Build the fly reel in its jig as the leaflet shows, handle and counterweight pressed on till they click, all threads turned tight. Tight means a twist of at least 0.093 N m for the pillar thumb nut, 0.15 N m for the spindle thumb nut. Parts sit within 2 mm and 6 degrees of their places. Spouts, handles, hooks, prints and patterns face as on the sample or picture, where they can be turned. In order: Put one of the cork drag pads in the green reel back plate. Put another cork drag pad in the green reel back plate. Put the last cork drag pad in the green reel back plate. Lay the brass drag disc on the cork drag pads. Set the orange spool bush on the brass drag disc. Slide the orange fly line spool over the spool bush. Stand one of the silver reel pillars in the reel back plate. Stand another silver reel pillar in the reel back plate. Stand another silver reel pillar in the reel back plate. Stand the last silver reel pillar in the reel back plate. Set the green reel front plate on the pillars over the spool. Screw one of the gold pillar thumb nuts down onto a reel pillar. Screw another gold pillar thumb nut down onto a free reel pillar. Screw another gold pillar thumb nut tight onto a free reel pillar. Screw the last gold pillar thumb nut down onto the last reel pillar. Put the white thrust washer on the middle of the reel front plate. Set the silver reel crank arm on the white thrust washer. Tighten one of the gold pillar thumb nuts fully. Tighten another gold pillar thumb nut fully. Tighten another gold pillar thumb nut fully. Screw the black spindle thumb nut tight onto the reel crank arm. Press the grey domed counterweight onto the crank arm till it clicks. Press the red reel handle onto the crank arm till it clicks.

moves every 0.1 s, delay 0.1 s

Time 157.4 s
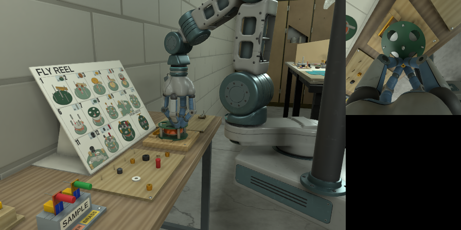C515 R505562462500600500593500464008t500486656i513500657m500513657r487500657e553463419

R501498500500491500500t500499500i500500501m500499500r499500500
R500498500500483500500t500498500i502500500m500502500r498500500
R500499500500473500500t500496500i504500500m500504500r496500500
R500500500500461500500t500494500i506500499m500507500r494500500
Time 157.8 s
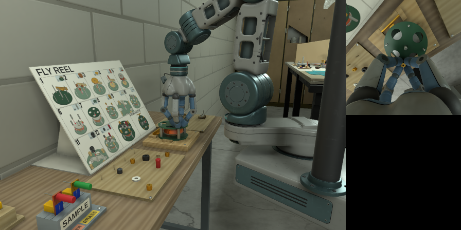C515 R505562462500600500599500488013t500484657i516500657m500516657r484500657e554463420

R500500500499452500500t500495501r494500500
R500500500499447500500i504500500
R501500500500446500500r498500500
R501500500500446500500e505500506
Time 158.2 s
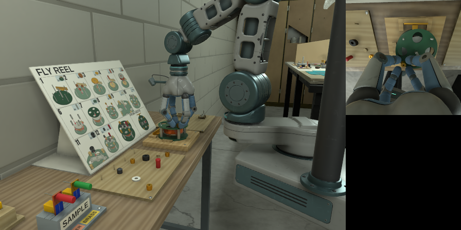C515 R505562462500600500581500559023t500479657i521500657m500521657r479500657e557464423

R500500500500446500500
R500500500500446500500
R500500501500446500500
R500500500500446500500
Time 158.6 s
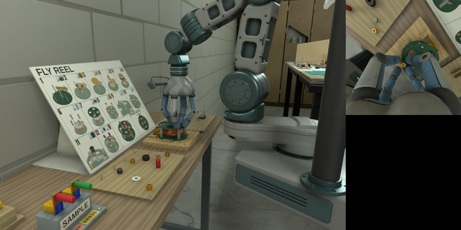C515 R505562462500600500515500599023t500479658i521500657m500521657r479500657e559464427

R500500500500446500500
R500500500500446500500
R501500500500446500500
R500500500500446500500
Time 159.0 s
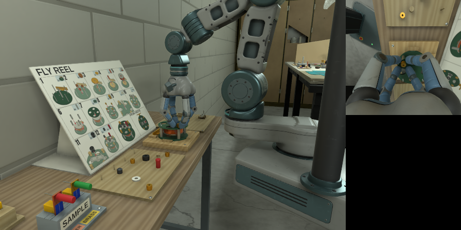C515 R505562462500600500440499580023t500479658i521500657m500521657r479500657e563464432

R500500500500446499500
R500500501500446499500
R500500501499446500500
R500500500499446500500
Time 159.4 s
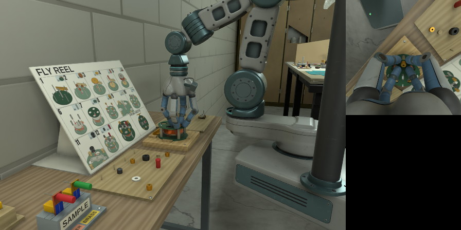C515 R505562462500600500401500513023t500479658i521500657m500521657r479500657e565464438

R500500500500446500500
R500500500500446500500
R500500500500446500500
R500500500500446500500
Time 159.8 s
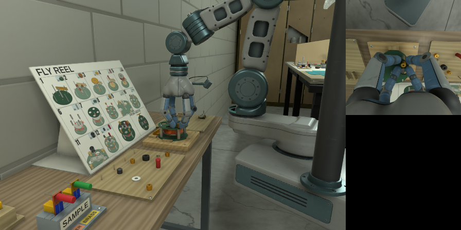C515 R505562462500600500421500438023t500479658i521500657m500521657r479500657e567464444

R500500500500446500500
R500500500500446500500
R500500500500446500500
R500500500500446500500
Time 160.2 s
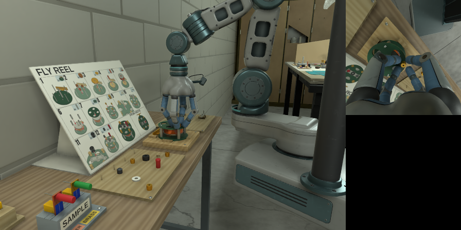C515 R505562462500600500489500401023t500479658i521500657m500521657r479500657e568463449

R500499500500446500500
R501499500499446500500
R501500500499447500500
R500500500500453500500
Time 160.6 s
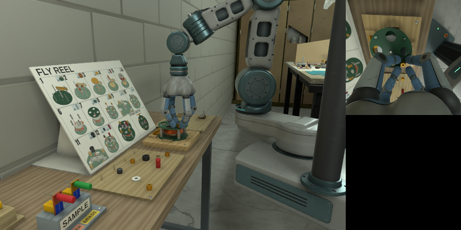C515 R505562462500600500563500422023t500479658i521500657m500521657r479500657e568463453

R500500500500463500500
R500500500500479500500
hold
R500500500500499501500
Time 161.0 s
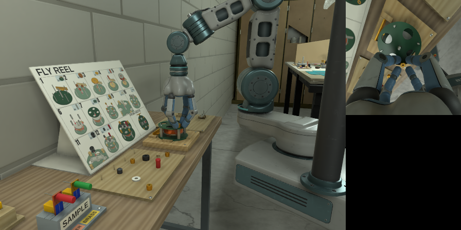C515 R505562462500600500586500449023t500479658i521500657m500521657r479500657e568463455

hold
hold
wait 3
R500501500
hold
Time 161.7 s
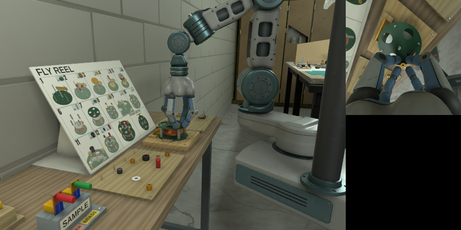C515 R505562462500600500586500449023t500479658i521500657m500521657r479500657e569463455

hold
hold
Rt500505500i496500500m500495500r505500500
hold
Rt500505500i496500500m500495500r505500500
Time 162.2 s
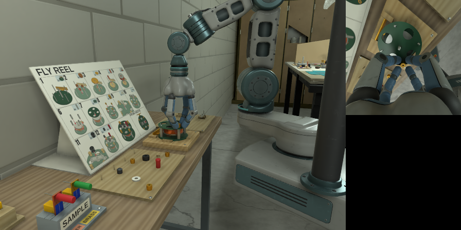C515 R505562462500600500586500449017t500482658i519500657m500518658r482500658e569463455

Rt500505500i496500500m500495500r505500500
Rt500505500i496500500m500495500r505500500
Rt500500499i496500500m500495500r505500500
R500500500t500499499i495500500m500500499r500500499
